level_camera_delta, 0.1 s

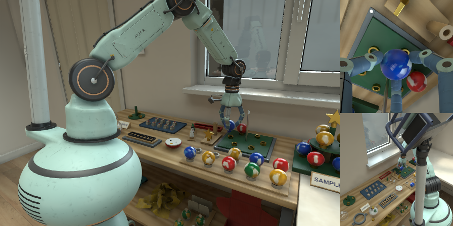R 258 350 850, -1 100 0, 48 0 87, 44, tips 0 -31 146, 26 15 146, -26 15 146. Base. Camera 450, -1 32 95, 100 4 0

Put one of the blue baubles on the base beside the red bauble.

R511515517501510499485t500512496i484492493m516492494 B500500500
